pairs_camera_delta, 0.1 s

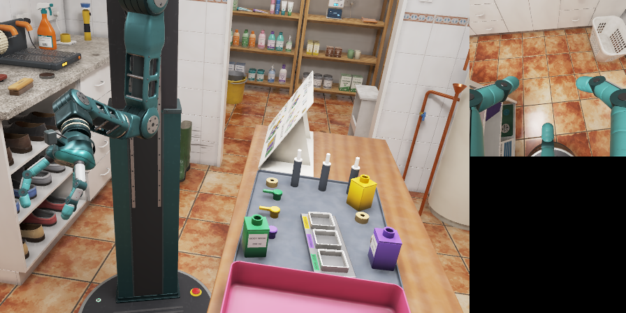R -365 103 873, -22 93 -28, -78 1 63, 85, tips 0 -51 153, 44 25 153, -44 25 153. Base. Camera 692, 7 -90 -44

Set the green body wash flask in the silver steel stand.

position x=+0 y=-2 z=+2 rotation rx=-0.2 ry=+0.0 rz=+0.0 grip=+1 thumb thumb_x=+0 thumb_y=+0 thumb_z=+0 index index_x=+0 index_y=+0 index_z=+0 middle middle_x=-1 middle_y=+0 middle_z=+0 | base forward=+30 left=+0 turn_left=+0.1
